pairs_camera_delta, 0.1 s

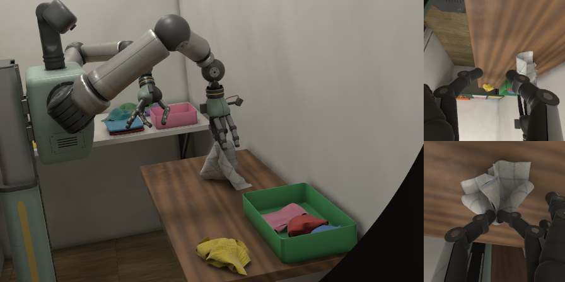R 25 -5 1937, 9 96 28, 47 21 -86, 0, tips 0 -7 145, 23 78 145, 0 11 146, -23 78 145. L -204 -69 2133, 25 92 -30, 95 -17 26, 34, tips 0 27 145, 23 -102 129, 0 -25 147, -23 -101 131. Base. Camera 686, -9 -96 -27

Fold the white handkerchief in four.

R: position x=-2 y=-16 z=-4 rotation rx=-0.3 ry=+0.0 rz=+0.0 thumb thumb_x=+0 thumb_y=+8 thumb_z=-3 index index_x=+0 index_y=+0 index_z=+0 middle middle_x=+0 middle_y=-12 middle_z=-5 ring ring_x=+0 ring_y=+0 ring_z=+0 | L: position x=+0 y=+0 z=+0 grip=+1 thumb thumb_x=+0 thumb_y=+0 thumb_z=+0 index index_x=+0 index_y=+0 index_z=+0 middle middle_x=+0 middle_y=+1 middle_z=+0 ring ring_x=+0 ring_y=-2 ring_z=-2 | base forward=+0 left=+0 turn_left=+0.0
